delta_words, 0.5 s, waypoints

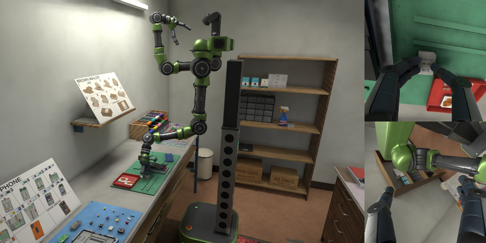R 4 -67 1812, 66 71 25, -62 70 -35, 126, tips 0 -75 146, 12 74 147, -12 74 147. L -231 815 1336, 0 100 0, -23 0 -97, 19, tips 0 19 145, 12 -17 146, -12 -17 147. Base. Camera 1694, 1 31 95, 100 -2 0

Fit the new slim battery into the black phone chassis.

R up 1 tipaway 0 L up 11 tipaway 0 close 15t500477489i500517492m500518492 B500500500
